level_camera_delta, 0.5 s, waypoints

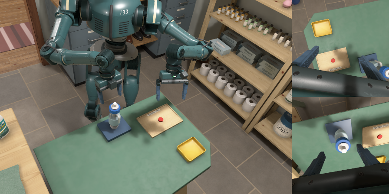R -72 803 755, 12 99 -8, 79 -5 61, 84. L 200 754 737, 7 93 -37, -99 0 -16, 110. Base. Camera 1038, 8 72 69, 99 -11 0

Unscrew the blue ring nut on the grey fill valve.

R520516488510512513500 L500500500500500500500 B500500500
